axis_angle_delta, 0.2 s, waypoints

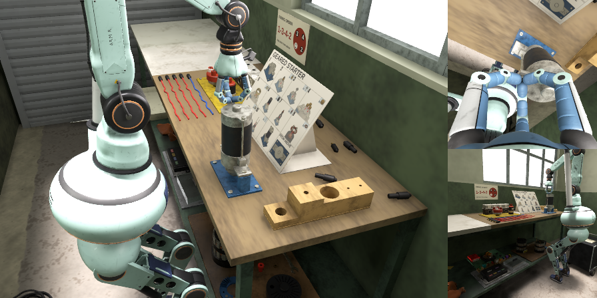R 265 10 1022, 0 0 -100, -3 -100 0, 4, tips 0 -11 133, 8 5 133, -9 5 133. Base. Camera -69 -933 1509, 26 79 -55, 95 -31 0

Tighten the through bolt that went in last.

position: 0.0 0.0 -0.1; rotation: 0.00 0.00 -1.00 1.2; gripper: 1.2; thumb: 0.1 1.8 -1.5; index: -2.6 -0.8 -2.3; middle: 2.0 -1.8 -2.6
base: 0.0 0.0 0.0
